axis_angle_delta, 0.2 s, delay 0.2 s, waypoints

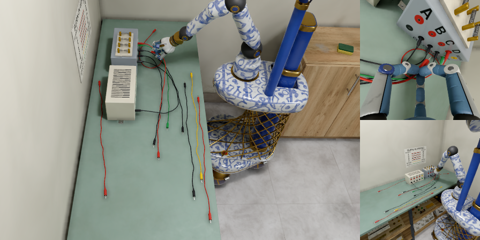R 568 -54 113, 62 -22 -75, 8 -94 34, 1, tips 0 -10 133, 5 3 130, -8 6 133. Base. Camera 438 1528 1397, -2 -65 -76, -100 -6 7

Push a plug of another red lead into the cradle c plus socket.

position: 0.8 -2.9 0.1; rotation: 0.01 -0.14 0.99 18.2; gripper: 0.0; thumb: 0.0 0.5 -0.4; index: -0.3 -0.2 -0.2; middle: 0.6 -0.5 -0.5
base: 0.0 0.0 0.0
